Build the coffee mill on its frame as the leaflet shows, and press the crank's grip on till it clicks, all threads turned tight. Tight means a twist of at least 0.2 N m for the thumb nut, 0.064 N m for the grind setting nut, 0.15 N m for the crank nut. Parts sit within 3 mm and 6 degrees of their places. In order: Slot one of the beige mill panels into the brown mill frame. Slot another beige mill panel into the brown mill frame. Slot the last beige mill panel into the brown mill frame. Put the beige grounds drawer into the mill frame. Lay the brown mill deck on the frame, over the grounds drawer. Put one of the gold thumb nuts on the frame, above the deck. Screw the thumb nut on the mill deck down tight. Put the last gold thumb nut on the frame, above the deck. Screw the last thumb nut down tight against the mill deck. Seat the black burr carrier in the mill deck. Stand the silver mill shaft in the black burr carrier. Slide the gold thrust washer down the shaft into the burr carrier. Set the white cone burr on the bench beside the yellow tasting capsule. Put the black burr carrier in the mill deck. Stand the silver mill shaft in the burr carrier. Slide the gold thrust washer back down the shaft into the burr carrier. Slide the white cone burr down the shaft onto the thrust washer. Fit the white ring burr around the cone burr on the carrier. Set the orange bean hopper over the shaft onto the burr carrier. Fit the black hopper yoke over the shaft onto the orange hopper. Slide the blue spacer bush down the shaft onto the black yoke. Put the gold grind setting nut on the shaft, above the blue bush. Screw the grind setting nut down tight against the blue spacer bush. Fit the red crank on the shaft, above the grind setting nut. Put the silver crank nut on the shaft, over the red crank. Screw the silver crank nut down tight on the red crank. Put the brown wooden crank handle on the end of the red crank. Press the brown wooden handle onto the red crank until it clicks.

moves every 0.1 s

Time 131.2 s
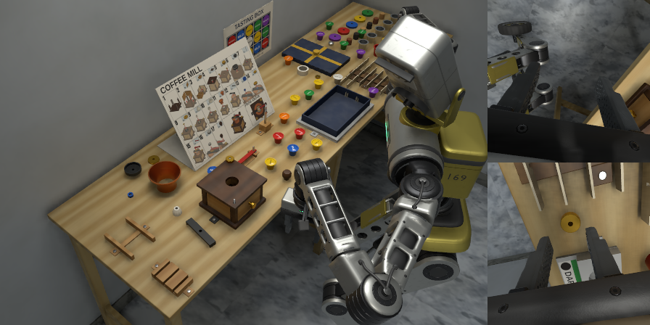C545 R655775667500600500424500565039e662715595 L532744430500600500410500543063e556709365

hold
R499500500
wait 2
R499501500
hold
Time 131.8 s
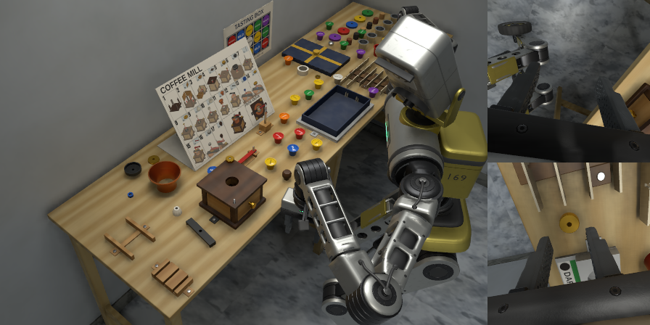C545 R655775667500600500424500565039e662715595 L532744430500600500410500543063e556709365

hold
hold
R498507500
R497515499
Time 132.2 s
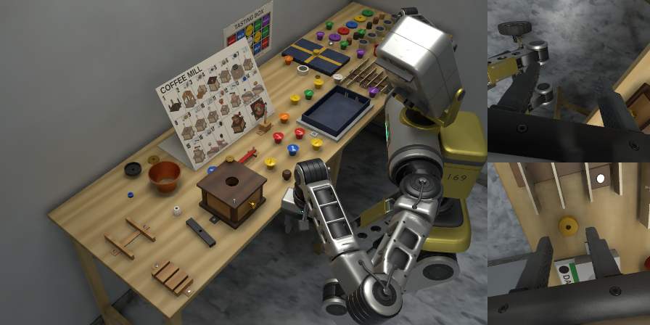C545 R654777667500600500424500565039e662716596 L532744430500600500410500543063e556709365

R498520499
R500521499
R500517500
R500511500
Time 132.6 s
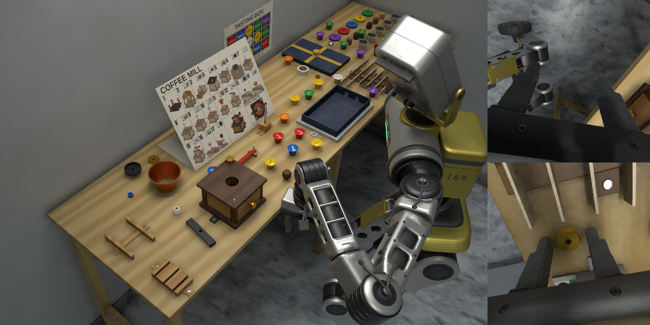C545 R654785667500600500424500565039e661719596 L532744430500600500410500543063e556709365

R499505500
R500502500
hold
hold
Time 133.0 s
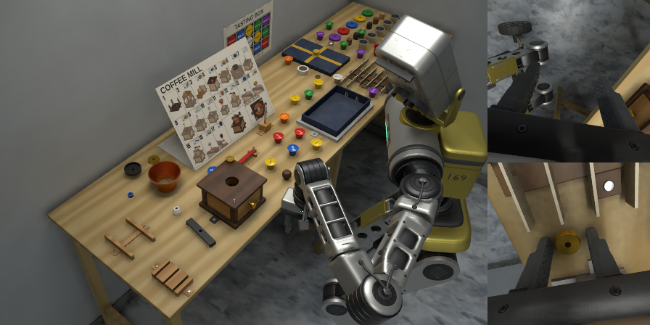C545 R654786667500600500424500565039e660719596 L532744430500600500410500543063e556709365

R500500500500500500461
hold
hold
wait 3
R500490499
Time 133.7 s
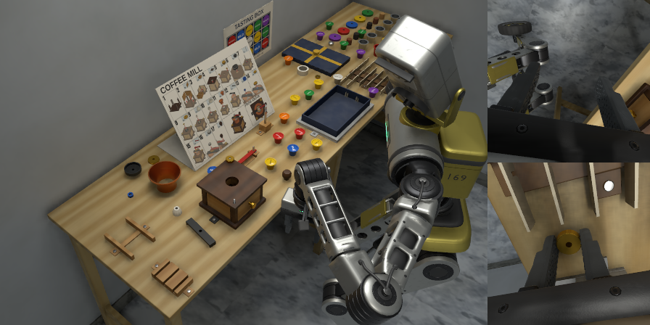C545 R654786667500600500424500565026e660719596 L532744430500600500410500543063e556709365

R499480496500499500500
R496474489500498500500e515492488
R493473480500497500500e521492483
R487474468500496500500e526492477
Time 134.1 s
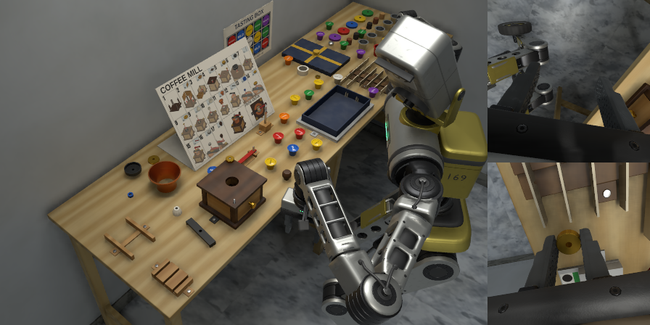C545 R652776662500600500422500563026e667715591 L532744430500600500410500543063e556709365

R479478457500495500500e527494473
R472484453499494500500e522497475
R467489452499493500500e517500478
R463493453499493501500e511500485
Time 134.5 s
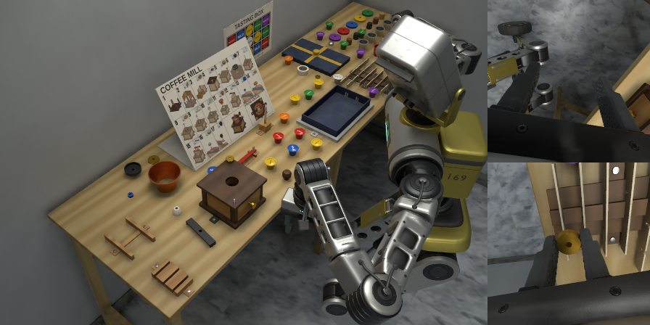C545 R641768643501600501417500555026e676714580 L532744430500600500410500543063e556709365

R460495455499493501500e507500490
R457496457499492501500e502501497
R455497459499492501500e497501504
R454499461499491500500e493500511
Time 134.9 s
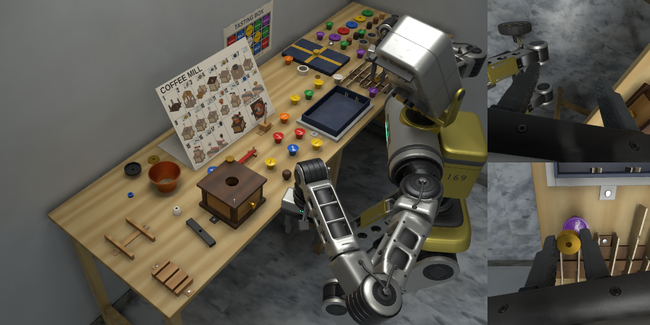C545 R622766624500600501411500546026e678714578 L532744430500600500410500543063e556709365

R452499462499491500500e487502518
R451500464499492501500
R451500466499492501500
R450500467500492500500
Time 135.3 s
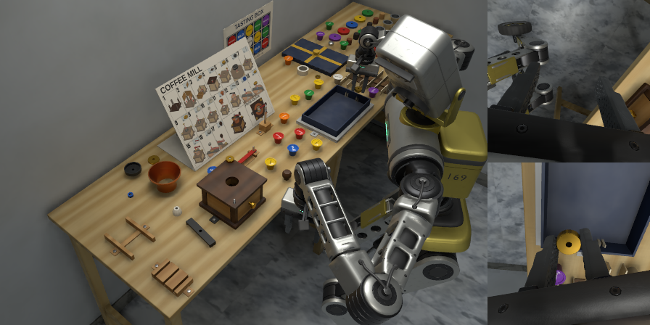C545 R601765609500600500406500534026e670713588 L532744430500600500410500543063e556709365

R449501468500493500500e461500535
R448502470499493501500
R447502472499493501500
R448503473500494500500
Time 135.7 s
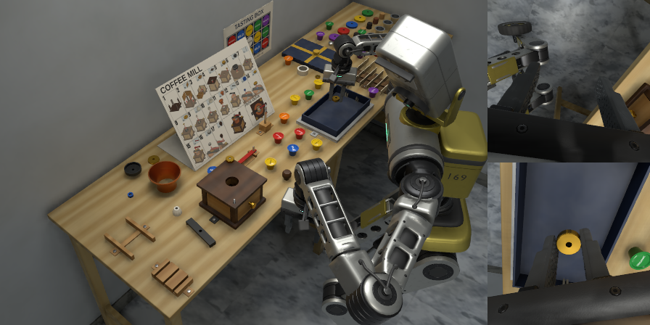C545 R578766596500600500403500523026e650711604 L532744430500600500410500543063e556709365

R452505476500496500500
R463507482500497501500
R475507489500498501500
R488504495
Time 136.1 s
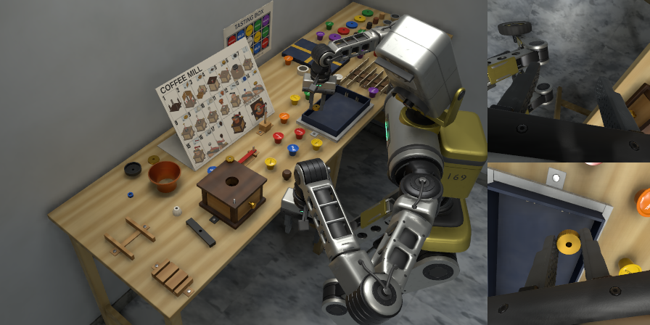C545 R562769588500600501402500518026e630708611 L532744430500600500410500543063e556709365

R497502499
hold
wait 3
R500499500
hold
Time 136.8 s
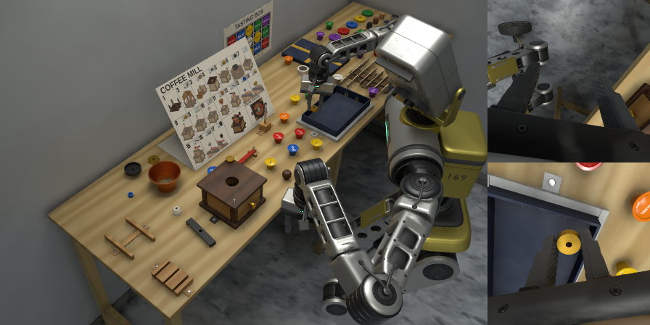C545 R561769588500600500402500518026e629708611 L532744430500600500410500543063e556709365

R500499501
hold
hold
hold
B497500505
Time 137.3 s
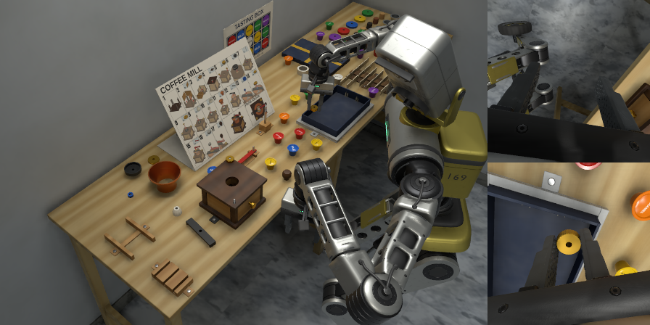C545 R561769588500600500402500518026e629708611 L532744430500600500410500543063e556709365

B485500518
R501500499 B470499535
R502499498 L503499498 B457498551
B450497560
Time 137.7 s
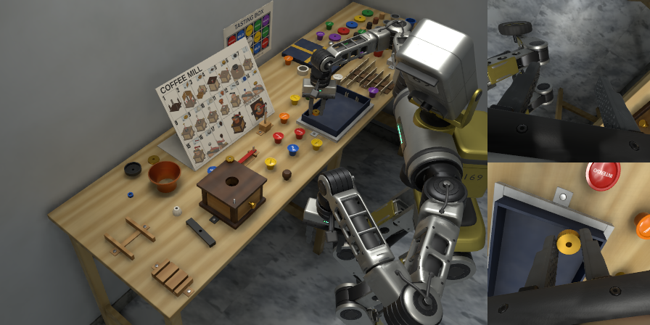C545 R562769580500600500400500509026e627708610 L549744421500600500406500534063e579709358

R499500500500499500500 B448497561
B453498555
R500500500 B464499543
R500500500 B479499526
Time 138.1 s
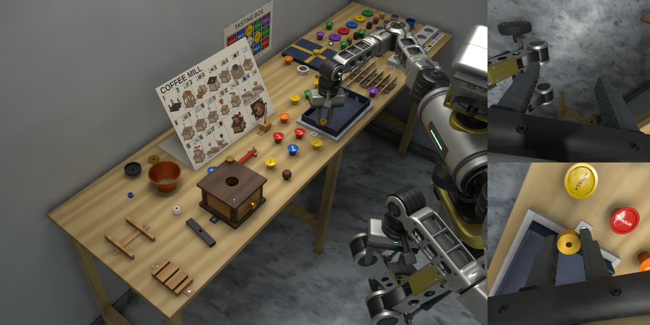C545 R567769567500600501400500491026e626708608 L580744408499600500402499518063e620708351

B496499511
R499501501499501500500 L497501501 B514500512
B530501526
L499501499 B543502541
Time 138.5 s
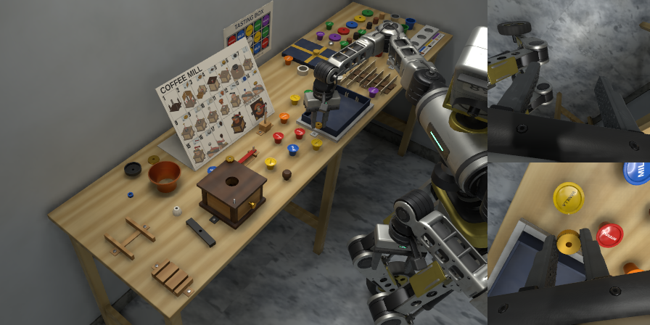C545 R558769563500600500401499487026e616708606 L580744404499600500401499513063e623709349

B551502551
R499500499 B554502554
B551503552
R500499500500499500500 B542502543
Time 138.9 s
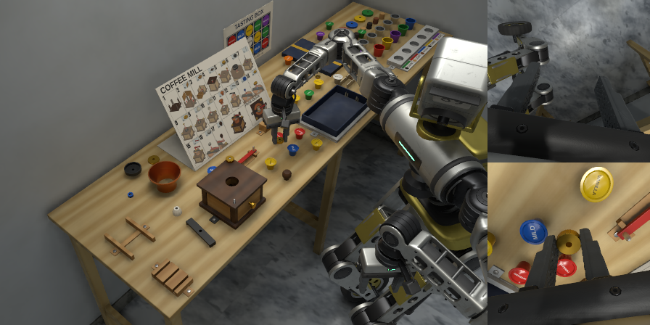C545 R523769543500600500404500471026e573708595 L570744390500600500400500497063e621709343

B529501530
B513500514
R502500502 L500499501 B508501495
B518500476
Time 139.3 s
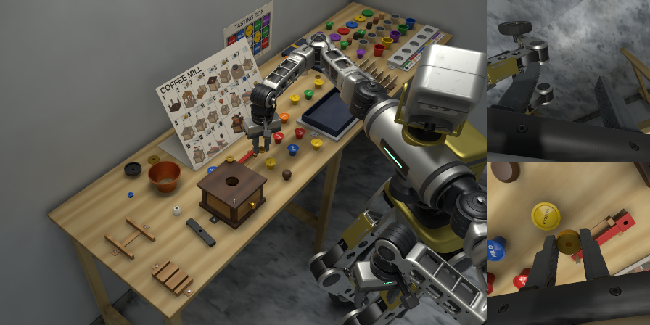C545 R512769535500600500406500466026e559708589 L566744384500600500400500492063e619709340

R500501500500501500500 B535499460
R498502500 B548498449
B554497443
L500500501 B553497443
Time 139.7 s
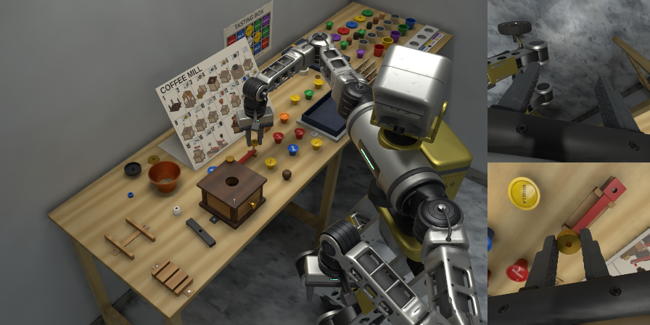C545 R505769544500600500402500481026e560708591 L536744387500600500400500506063e582709336

B546498450
B533499464
B517499481
R501499500 L502499499
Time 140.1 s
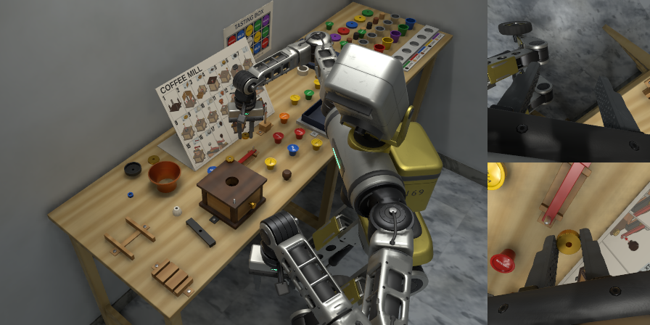C545 R499769552500600500400500492026e559708592 L511744393500600500402500518063e552709336

R500499500
hold
hold
hold
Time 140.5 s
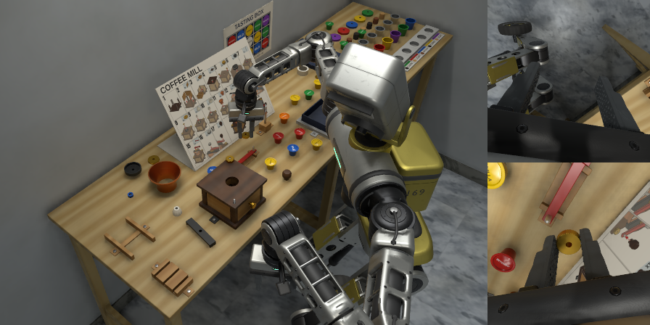C545 R499769552500600500400500492026e559708593 L513744393500600500402500518063e553709336

R499499499500499500500
R495492496500496500500
R490485491500491500500
R487480478500483500500
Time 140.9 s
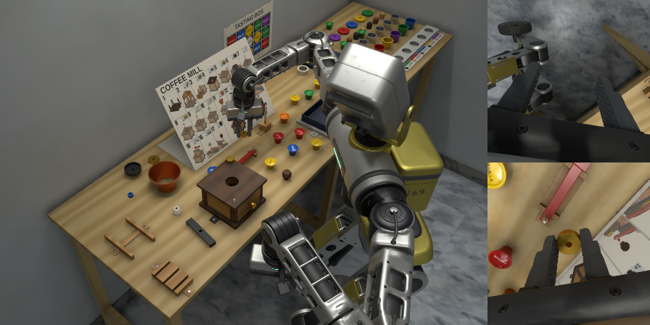C545 R497766551500600500401500485026e556708592 L512744393500600500402500518063e553709336

R486477465500476500500
R487477457500470500500
R489480454500466500500
R491484454500465500500
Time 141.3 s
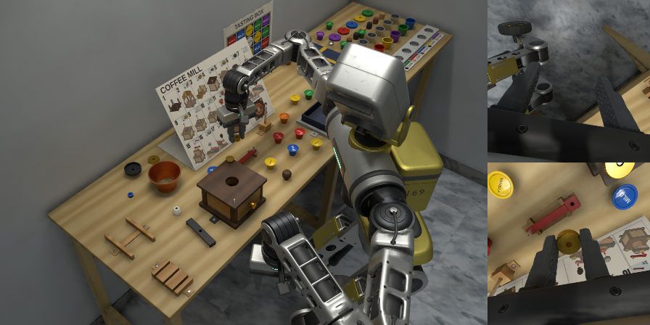C545 R491756533500600500417500445026e538705588 L512744393500600500402500518063e553709336

R493487455500465500500e461488481
R494489457499464500500
R495490458499464500500
R496492458500465500500
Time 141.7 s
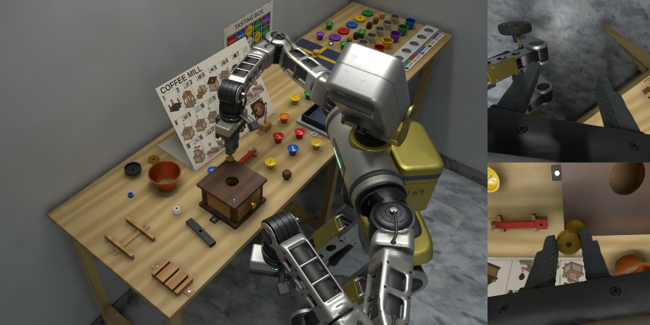C545 R488751514500600500458500409026e521700578 L512744393500600500402500518063e553708336

R496492457500465500500
R497494456500464500500
R497495455499464500500e471493464
R497497452499465500500e472493459
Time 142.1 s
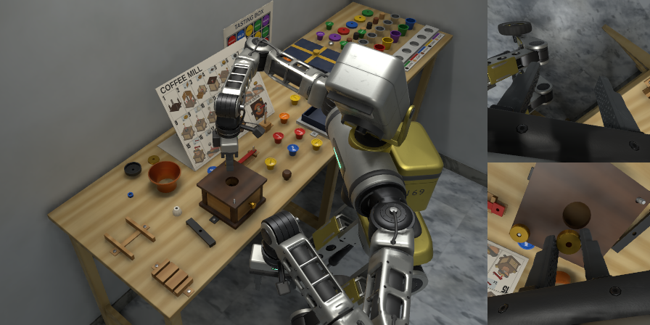C545 R486748495500600500511500401026e506698564 L512744393500600500402500518063e553709336

R497500450500465500500e473497456
R498506451500468500500e476501454
R498511455499474500500
R499515469499482500500
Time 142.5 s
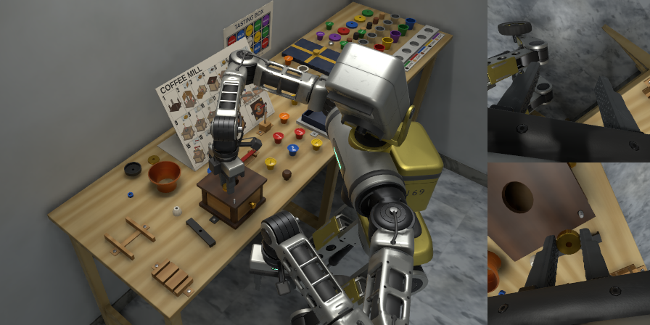C545 R485750474501600500555500416026e496698545 L512744393500600500402500518063e553708336

R500516483500489500500
R500510494500495500500
hold
hold
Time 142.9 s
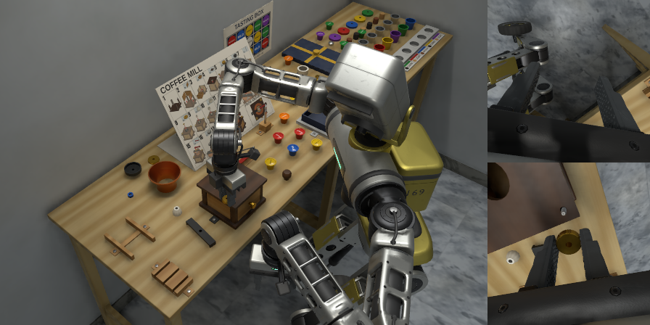C545 R485755469501600501564500423026e494700540 L512744393500600500402500518063e553708336

R500500500
R501500500
R505500504
R509501508
